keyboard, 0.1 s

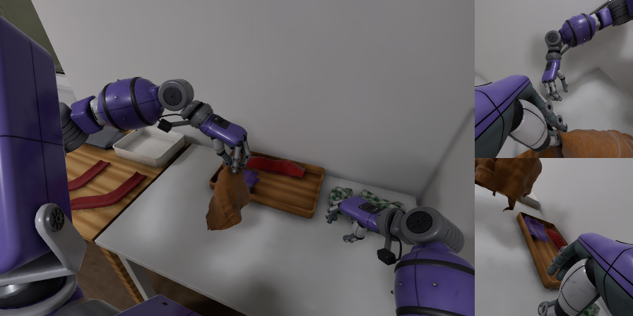R 245 535 390, -11 97 23, -43 -26 87, 40, tips 15 19 124, 24 74 125, 6 75 125, -10 40 66. L -15 395 474, 20 98 -7, -93 21 32, 0, tips 11 -37 125, 25 -45 124, 4 -50 126, -10 -44 55. Base. Camera 1468, -2 61 79, 100 3 0

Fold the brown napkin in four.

-
